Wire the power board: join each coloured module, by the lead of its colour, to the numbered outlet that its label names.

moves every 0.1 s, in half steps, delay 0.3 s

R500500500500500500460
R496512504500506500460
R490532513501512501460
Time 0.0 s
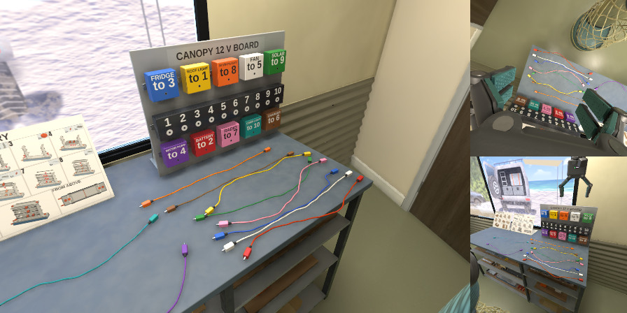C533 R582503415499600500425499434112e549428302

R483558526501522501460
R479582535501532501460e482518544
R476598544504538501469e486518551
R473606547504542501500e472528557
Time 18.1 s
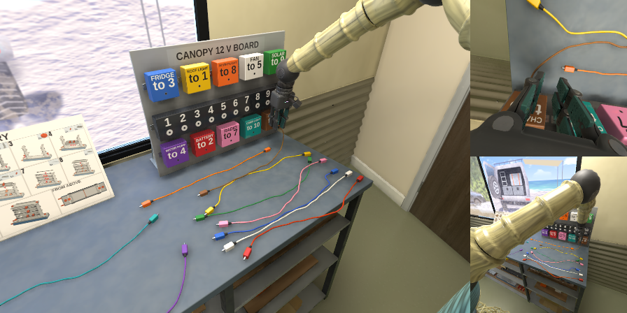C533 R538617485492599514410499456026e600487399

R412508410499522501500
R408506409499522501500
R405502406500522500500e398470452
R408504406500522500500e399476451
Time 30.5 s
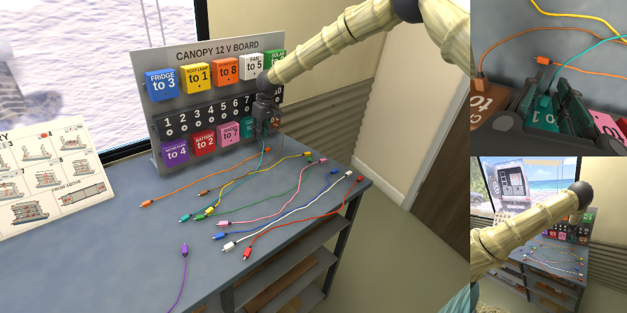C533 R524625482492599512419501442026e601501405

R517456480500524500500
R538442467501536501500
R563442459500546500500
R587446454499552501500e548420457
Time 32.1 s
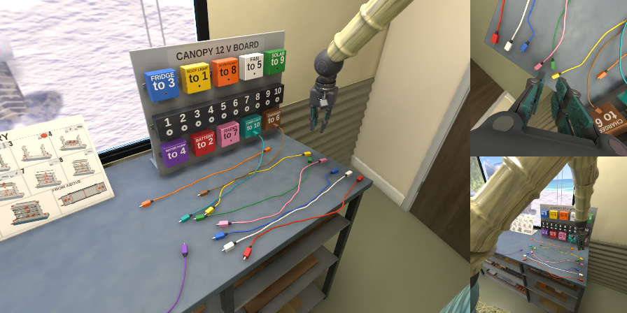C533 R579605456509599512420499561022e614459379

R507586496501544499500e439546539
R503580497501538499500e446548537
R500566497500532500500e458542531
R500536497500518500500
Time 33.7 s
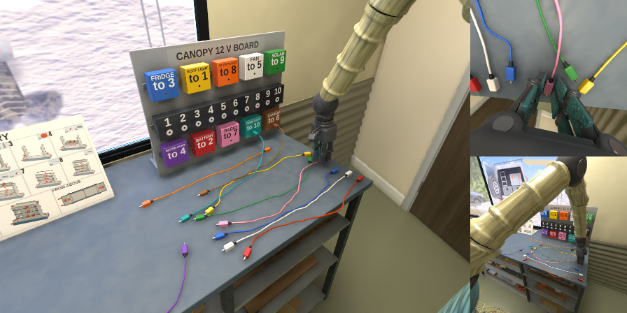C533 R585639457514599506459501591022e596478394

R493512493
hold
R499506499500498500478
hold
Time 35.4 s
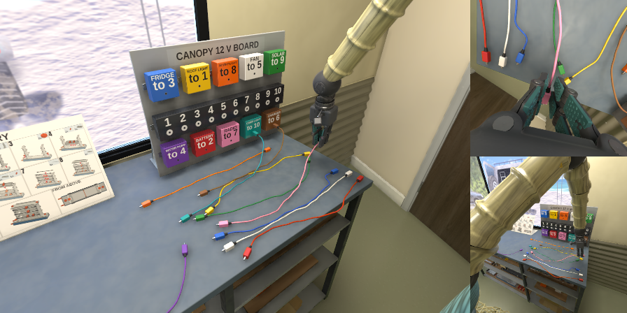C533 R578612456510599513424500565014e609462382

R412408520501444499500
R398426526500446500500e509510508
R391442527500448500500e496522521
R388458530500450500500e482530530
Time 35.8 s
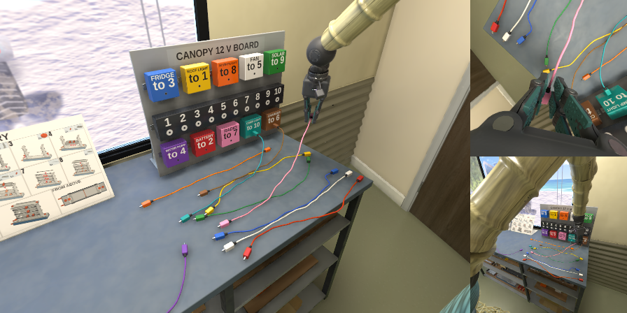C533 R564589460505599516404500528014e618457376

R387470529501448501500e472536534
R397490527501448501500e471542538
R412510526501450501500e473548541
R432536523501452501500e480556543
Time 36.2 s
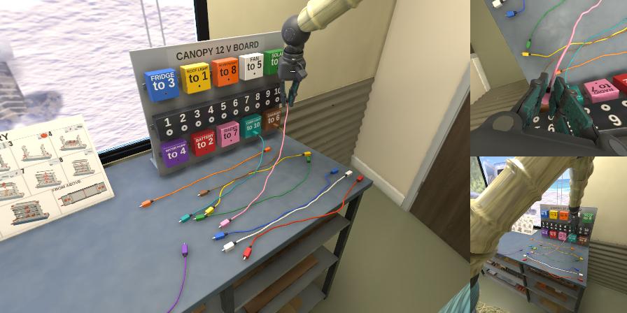C533 R540579466499599516401501489014e614463382

R451558521501456501500e486560543
R468566516501462501500e493556538
R482560510501470501500
R492538503501484501500
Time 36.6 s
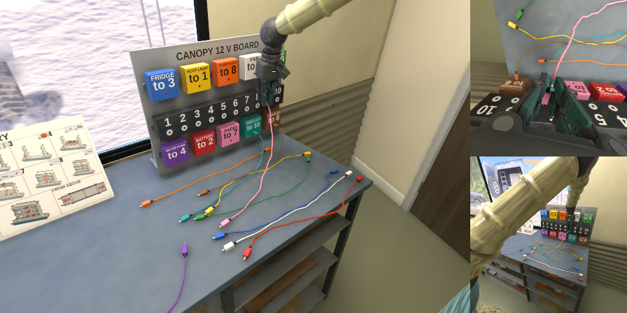C533 R525586471493599515411501455014e609474391

R499516499501494501500
hold
hold
hold
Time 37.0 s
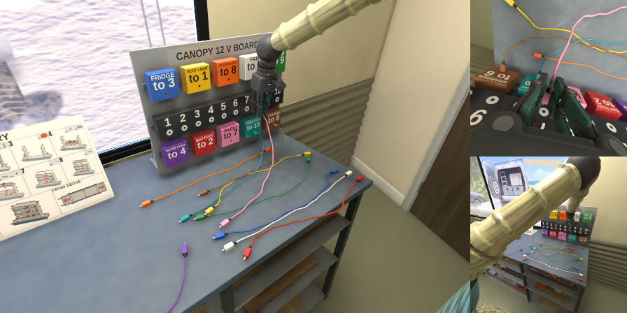C533 R522594473490598514418500442014e608481395

hold
R489500506
R477500511
R475502514
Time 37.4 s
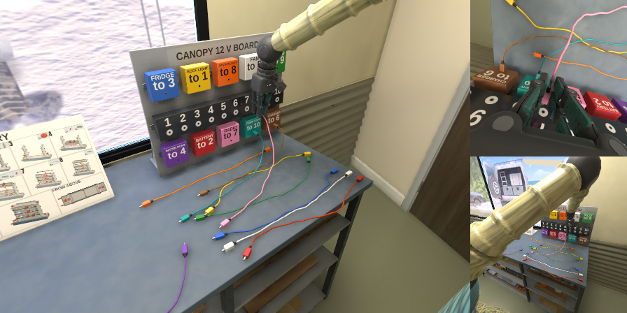C533 R522595473490598514419500442014e609481395

R479502516501500501500
R486500514
R489500514503500503500
R489500514
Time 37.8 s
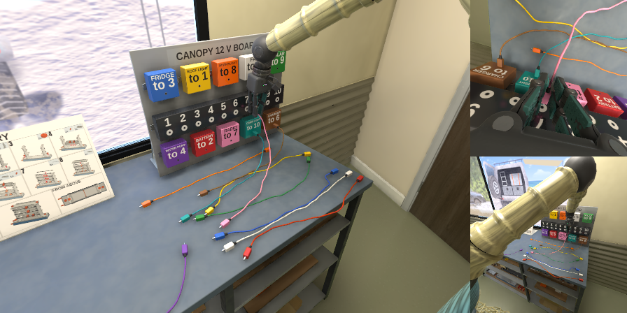C533 R517595476490598515419500442014e604483397

R485500518504500501500
R483500523506502503500
R482500527
hold
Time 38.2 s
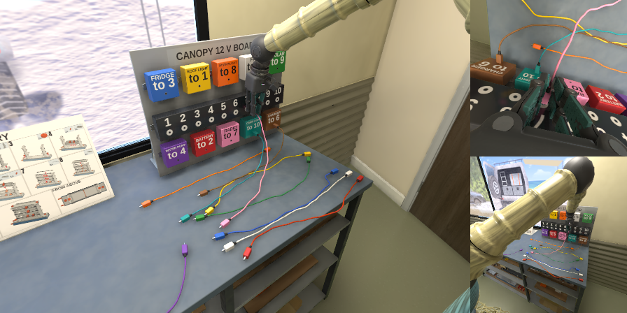C533 R516595478489598515419500442014e602484398

R486500523
R485500521
hold
R487500518
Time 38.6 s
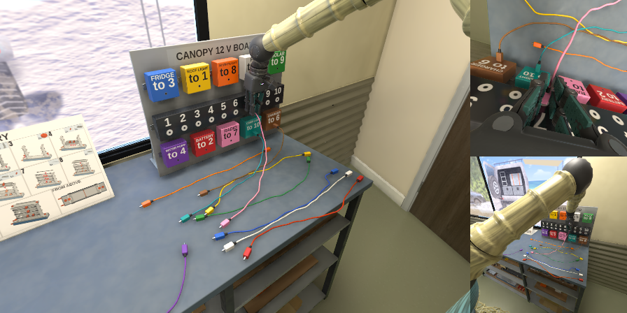C533 R516595479489598515419500442014e601485398

R494500509503500503500e508502500
R501498499500500500500e513498499
R501498496
hold
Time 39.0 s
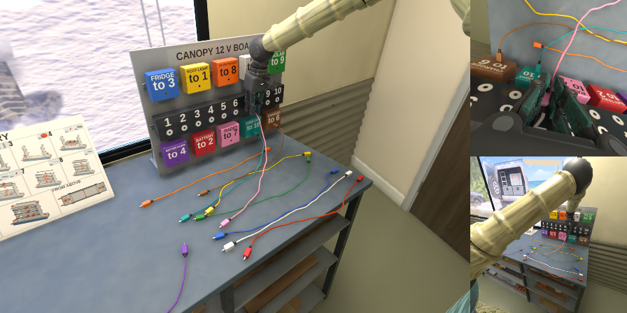C533 R516595479489598515419500442014e602485398

hold
R500498497500500500512
hold
hold
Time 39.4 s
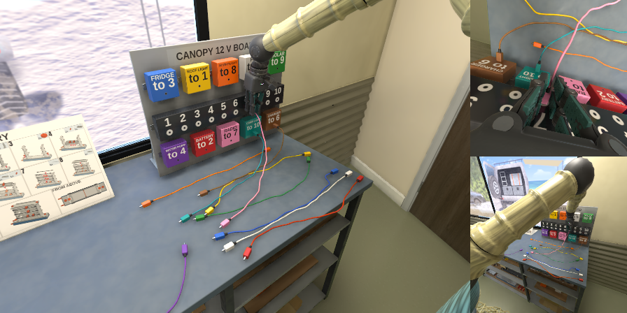C533 R516595479489598515419500442014e602484398

R497498497
hold
hold
hold
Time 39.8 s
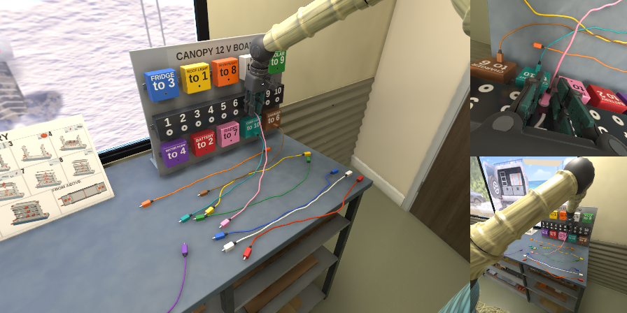C533 R516595478489598515419500442026e602484398

R506478489500488500500
R514456474499476499500
R532448447499464499500
R542460421500454500500e597480478
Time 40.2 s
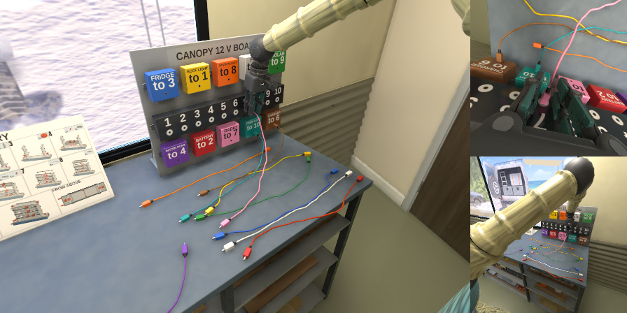C533 R516594478489598514421500439026e604484397

R529486402500448500500e592494484
R508514392499444499500e566504490
R485538387497442497500e535510498
R468546384499442499500e514514506
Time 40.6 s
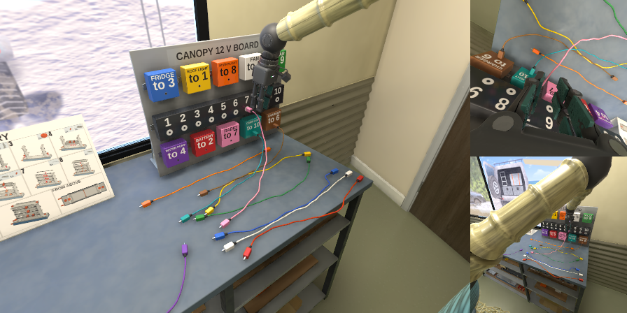C533 R523586462485598511444500417026e621480393

R461550386499444499500e497518511
R457554390499446499500e483520514
R453558391499446499500e469520517
R451560393499446499500e462520519
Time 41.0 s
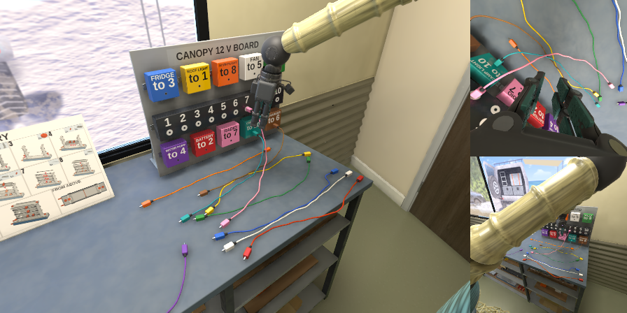C533 R518595438483599503483500401026e626482393

R453558391500448500500e455520517
R453556391500448500500e448522519
R454556393500448500500e439522519
R453558397500448500500e432522517
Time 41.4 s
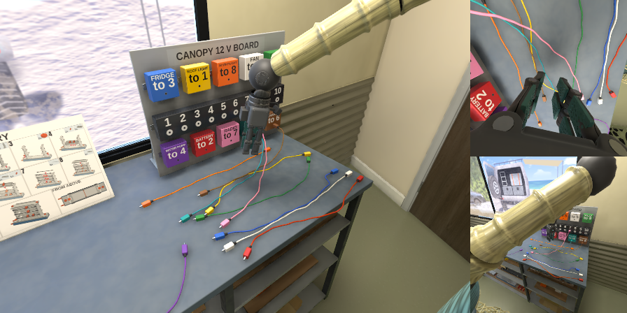C533 R509607415484599497523500403026e617485397

R456562403500450500500e424526515
R461564411499456499500e425528513
R470562431500466500500e435530512
R481556453499478501500e451528510
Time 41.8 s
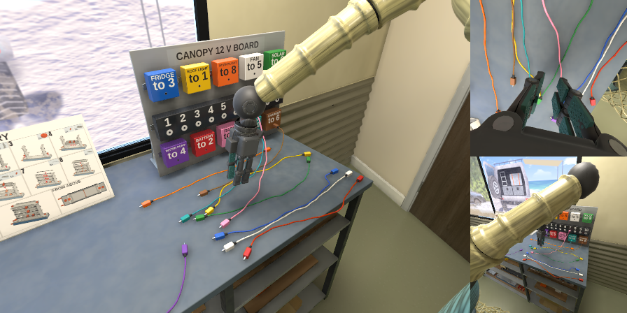C533 R499620393487599491558500418026e602489400

R490534476499490501500e473518507
hold
hold
R500500500500500500500
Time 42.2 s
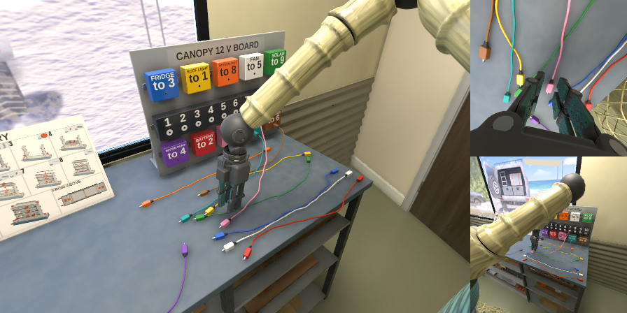C533 R495631383489599489572500430026e591494402

hold
hold
hold
hold
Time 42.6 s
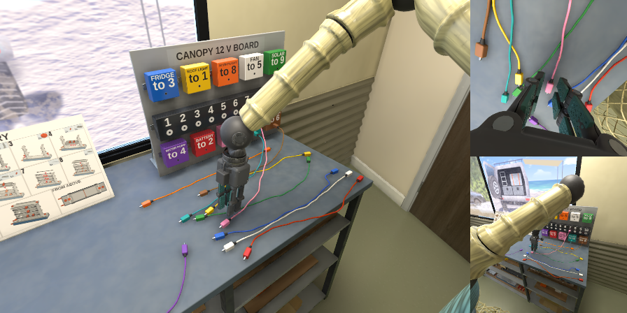C533 R495631383489599489572500430026e591495402

R503516494
R504532490500498500500
R503538491
R501534496
R503530497
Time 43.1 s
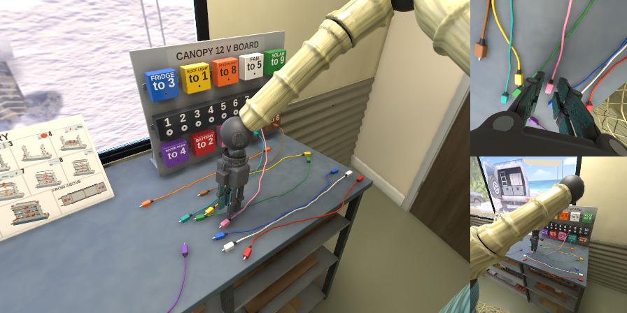C533 R495634382489599489572500430026e589496403

R501524499
R499514499
hold
R499506499500500500474
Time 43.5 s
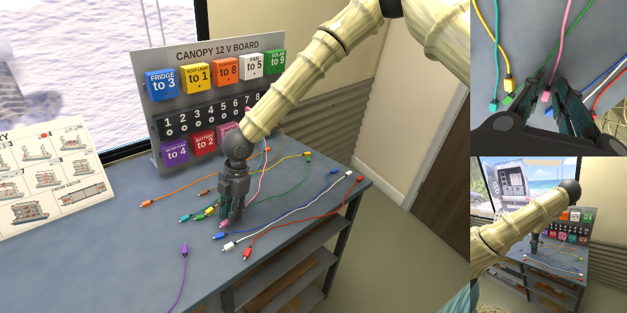C533 R496641381490599489572500431026e585499403

hold
hold
hold
hold
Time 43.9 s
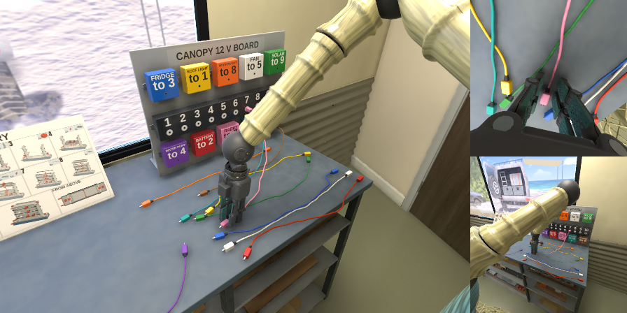C533 R496641381490599489572500431016e585498403

hold
R499478501500510500500e514488497
R499448501500522500500e524468490
R499414504500534500500
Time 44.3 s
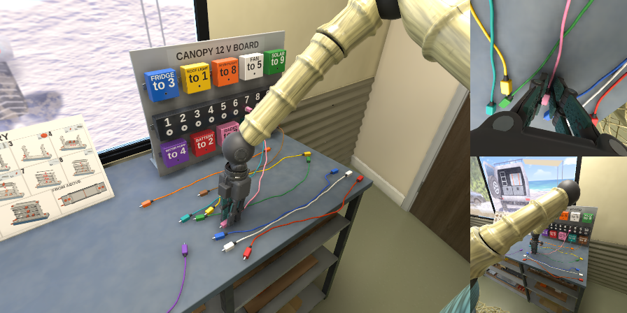C533 R496641381489599489572500431014e585499403

R501394510499546501500
R504392521499552501500e548428466
R509402534499556499500e546438467
R512422551499556499500
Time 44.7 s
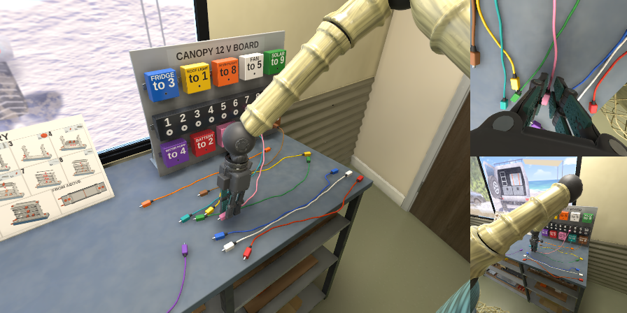C533 R495628382487599491557500418014e592487399

R512440565499556499500
R515462576500558500500
R517480588500558500500e511482489
R522504603500556500500e506500500
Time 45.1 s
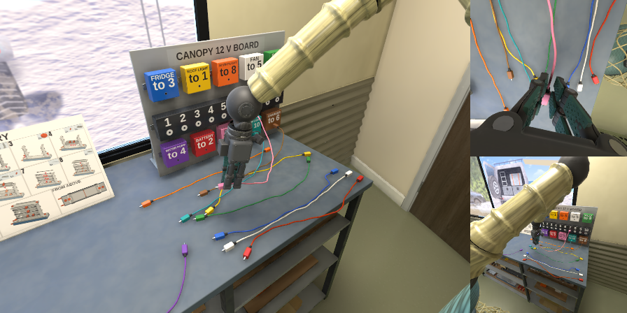C533 R498609391484599497519500402014e601476393

R526524616501554499500e493512507
R526538619501552499500
R525542617503548500500
R523546616503546500500
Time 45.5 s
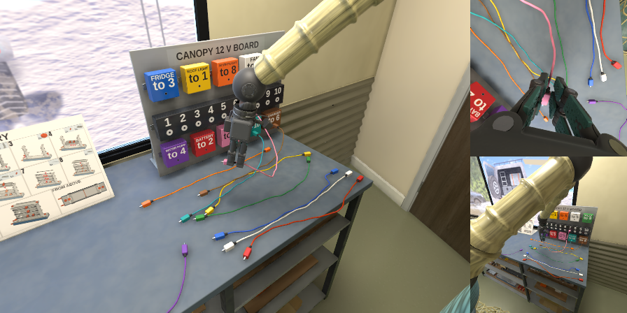C533 R502607411485599503476499403014e603475392

R519544614503546500500e472538523
R512542607500546500500
R505540603500544500500
R492532585503536500500
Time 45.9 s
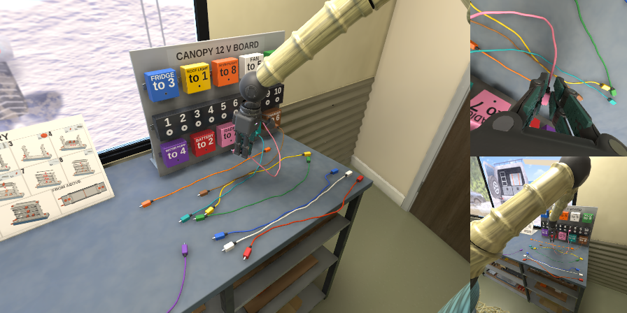C533 R507616437487599508443500418014e598482396

R486522562503528500500
R487510533503516500500
R494502511
hold
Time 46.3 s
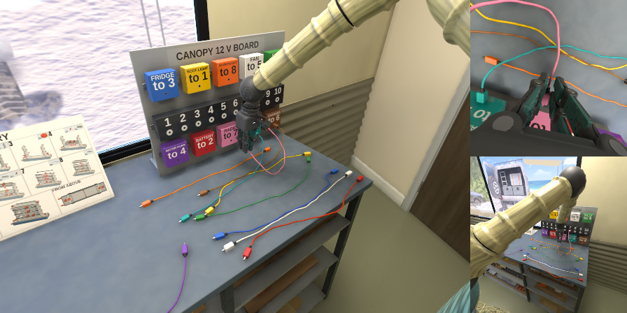C533 R507624457490599511421499438014e590490400

hold
hold
R487502504
R477502511
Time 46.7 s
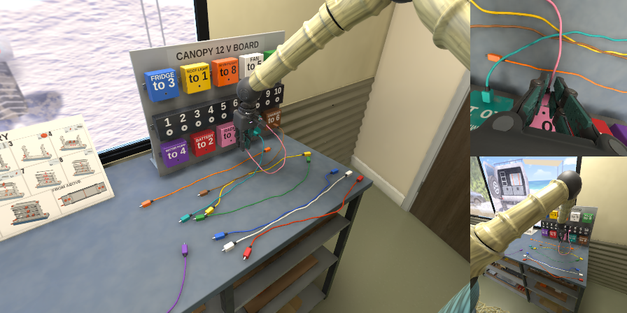C533 R506624460491599513418500442014e588491400

R475502517
R477500517e489518506
R483500514503500503500e493514504
R489500514e494508503
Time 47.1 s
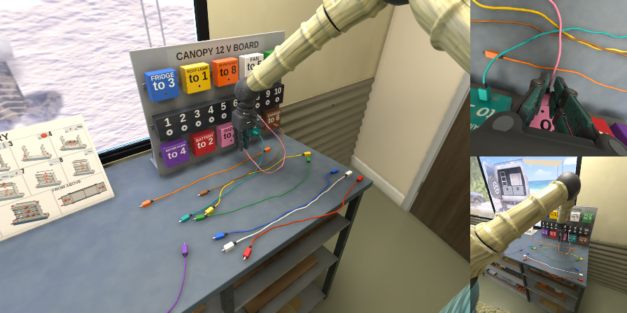C533 R503625462491599513419500442014e585493401

R489498517504500501500e492508503
R485498524
R483502526506502503500
R479502530
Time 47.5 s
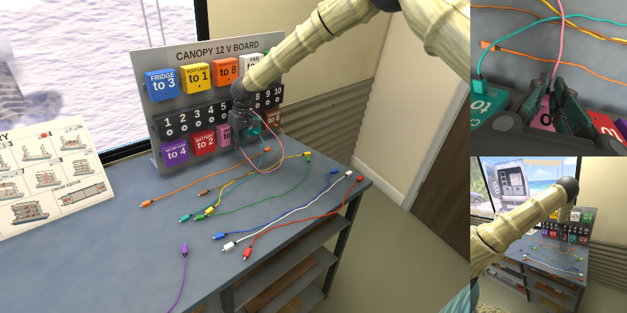C533 R500625464490599513419500442014e584496402

hold
R483502526
hold
hold
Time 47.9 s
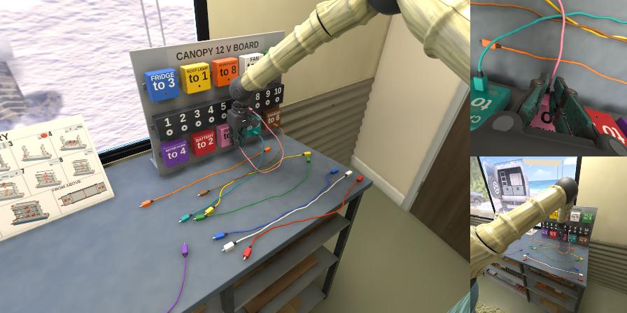C533 R499625466491599513418500442014e582497402

R493500510503500503500
R500500500501500501500
R501500496500500500500
hold
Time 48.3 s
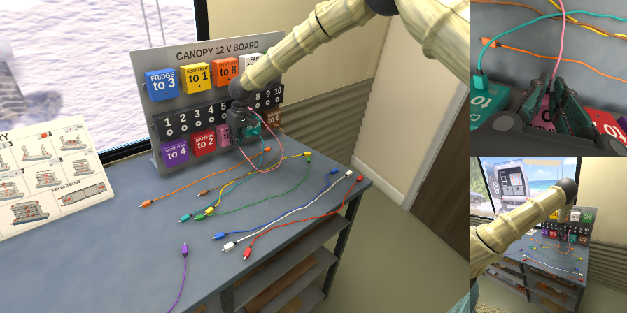C533 R499625466491599513418500442014e582497402

hold
R499500496500500500512
hold
hold
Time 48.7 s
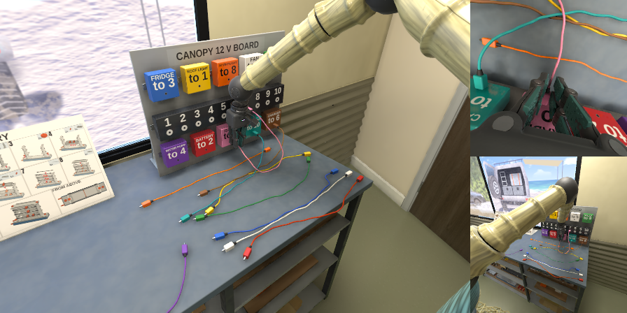C533 R499625466491599513418500442014e582496402

hold
hold
hold
hold
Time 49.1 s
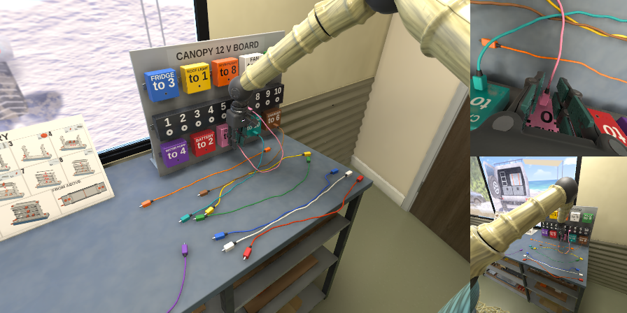C533 R499625465491599513418500442026e583496402

R506476489
R514454477
R531434455e545440477
R546430433e562426469
R563432425500502500500e570418460
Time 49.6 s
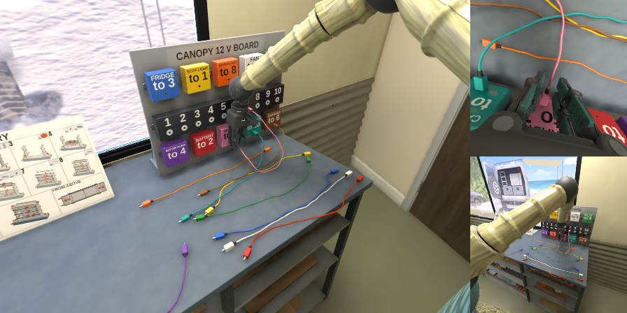C533 R500622464491599513418500442026e585491400

R580442425499506499500e575422456
R599460440499514499500e579434457
R613474460499522499500e579448460
R623492484497530500500
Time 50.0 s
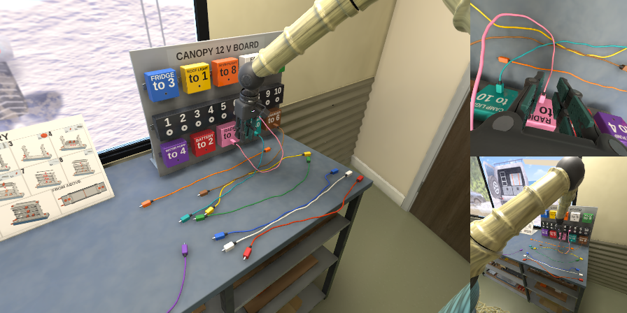C533 R512608451491599514418500443026e600474392

R627506505497534500500
R625520519499536499500e554490486
R620530529499536499500e545500494
R612542532499538499500e527508501
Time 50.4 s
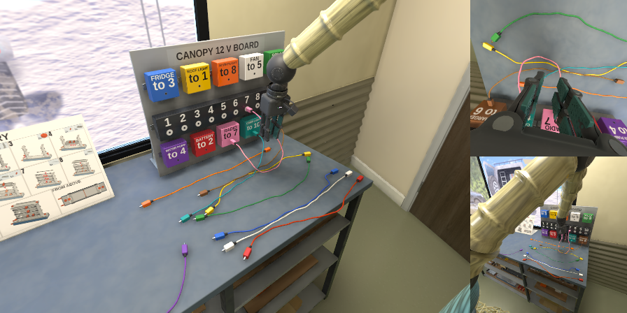C533 R536603444493599515409500459026e616466384

R603554529499540499500e509514508
R584572524500540497500e485520518
R564582518500540497500e465528527
R540580511501534499500e451530530
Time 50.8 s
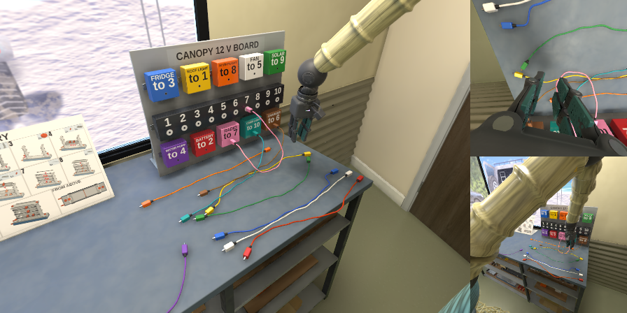C533 R561611450497599515401499485026e623467384

R520566506501524499500
R507538499501512499500
R500514497500504500500
hold
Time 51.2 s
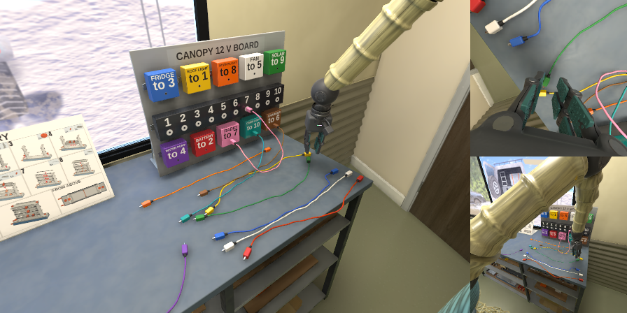C533 R574628454502599515401500512026e615474390

hold
hold
R494516500
R492530500
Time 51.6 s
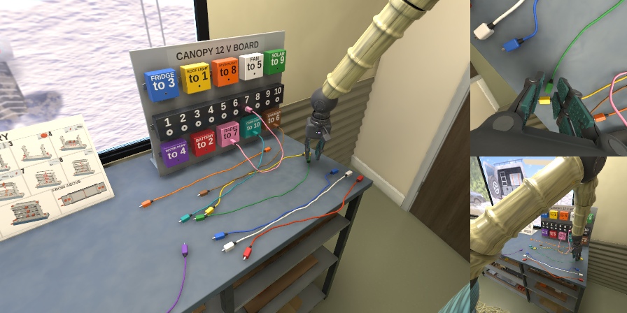C533 R574631454502599515401500516026e614475391

R493536501
R494532503
R497528500
R499522499
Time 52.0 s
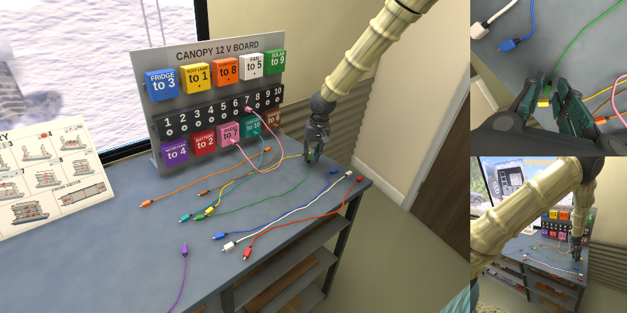C533 R573635454503599515401500516026e610478394

R500514497
hold
R500504497501500501474
hold
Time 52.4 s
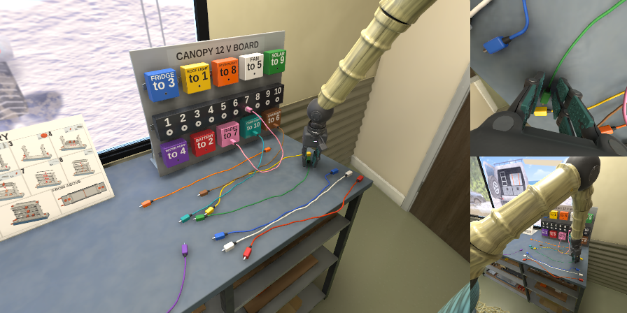C533 R573641454503599515401500516026e607481396

R499504499500500500500
hold
hold
hold
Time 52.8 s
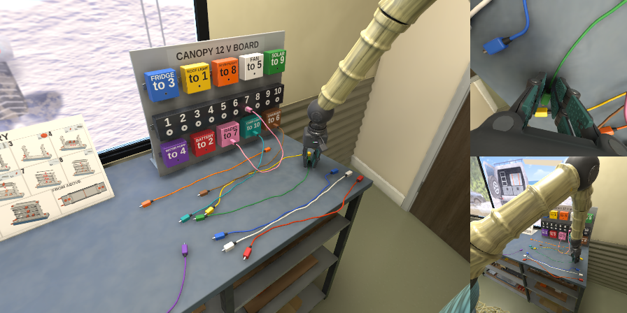C533 R573641454503599515401500516014e607481395

hold
hold
R499480499e520488491
R504454496500498500500e534472480
R521430484500494500500e551452466
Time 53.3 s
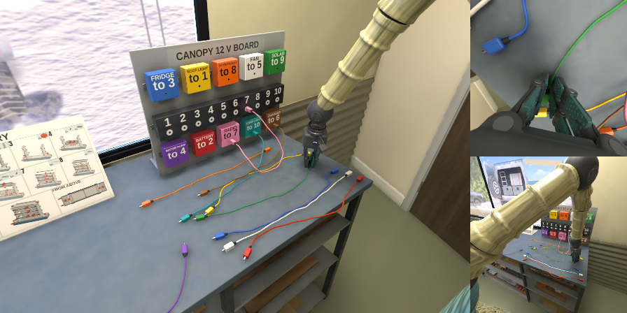C533 R573641454503599515401500516014e607481395

R539420471500492500500e566444456
R558434459500488500500e578450453
R572458453499484499500e579460454
R578472450499484499500e576468454
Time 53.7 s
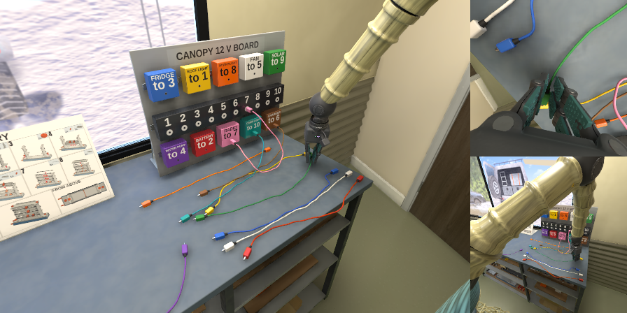C533 R576631452502599516401500513014e617472389

R578472450499482499500e579470451
R569462456499478499500e586474447
R551450469500476497500e587482449
R497446509500476497500e561500473
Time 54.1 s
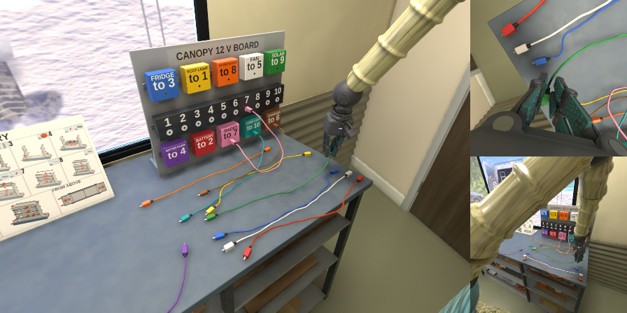C533 R591621442500599516400500502014e634464378

R442446550499478499500e524516504
R413448571499478499500e499526524
R408448573500478500500e489526528
R413446568501478501500e483528531
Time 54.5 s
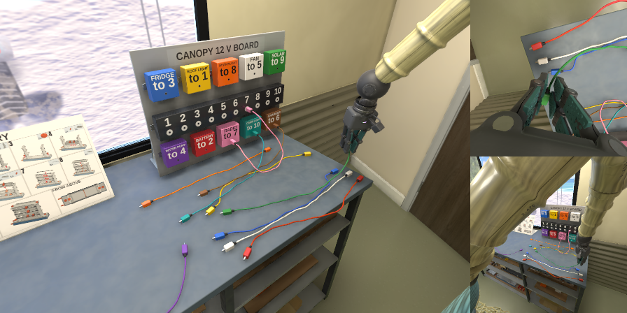C533 R596610440497599516401500484014e647463372

R414448567501480501500e476530535
R416458571501480501500e468530538
R417468575501480501500e459532541
R423478575503480500500e454536541
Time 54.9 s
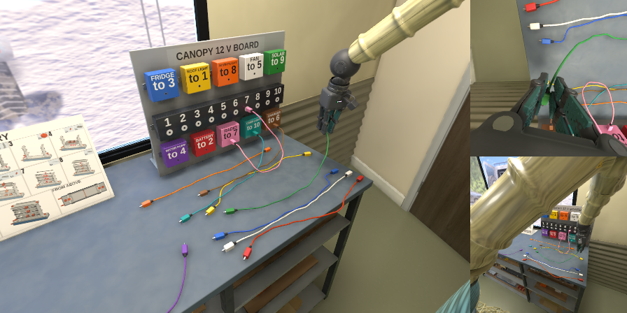C533 R577599455496599514405500468014e643469379

R430484574503480500500
R435492574501482501500
R438498574501484501500
R449506565503486500500e452544537
